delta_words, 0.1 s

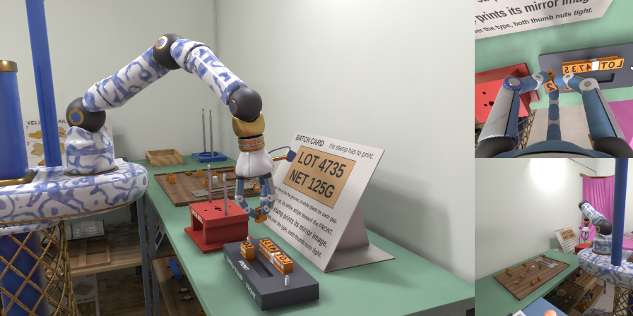R 47 299 917, 12 99 4, -33 8 -94, 14, tips 0 -18 146, 7 4 143, -16 9 147. Base. Camera 422, -1 18 98, 100 3 0

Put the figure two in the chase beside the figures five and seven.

R left 15 down 12 near 45 tipaway 2 cw 14 close 14t500510495i500499500m510487494 B500500500
